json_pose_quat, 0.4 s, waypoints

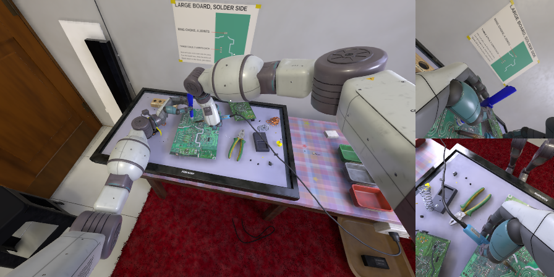R 832 -53 722, 59 -28 -75, -80 -9 -60, 12, tips 20 42 152, 30 75 154, 6 75 154. L 888 96 753, 9 -99 -4, -100 -9 -4, 19, tips 22 -39 153, 30 -80 154, 6 -77 155. Base. Head 0 52. Camera 231 0 1314, 62 0 -78, 0 -100 0
{"right": {"position": [0.832, -0.053, 0.722], "rotation": [0.120, -0.661, 0.663, -0.329], "gripper": 0.012, "thumb": [0.020, 0.042, 0.152], "index": [0.030, 0.075, 0.154], "middle": [0.006, 0.075, 0.154]}, "left": {"position": [0.888, 0.096, 0.753], "rotation": [0.457, 0.524, -0.495, 0.521], "gripper": 0.019, "thumb": [0.022, -0.039, 0.153], "index": [0.030, -0.080, 0.154], "middle": [0.006, -0.077, 0.155]}, "base": [0.000, 0.000, 0.000], "head": [-0.001, 0.902]}

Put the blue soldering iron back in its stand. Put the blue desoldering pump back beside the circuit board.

{"right": {"position": [0.828, -0.065, 0.736], "rotation": [0.119, -0.662, 0.663, -0.329], "gripper": 0.000, "thumb": [0.022, 0.070, 0.141], "index": [0.029, 0.055, 0.147], "middle": [0.007, 0.065, 0.150]}, "left": {"position": [0.888, 0.096, 0.775], "gripper": 0.004, "thumb": [0.023, -0.053, 0.149], "index": [0.029, -0.073, 0.152], "middle": [0.006, -0.070, 0.152]}}
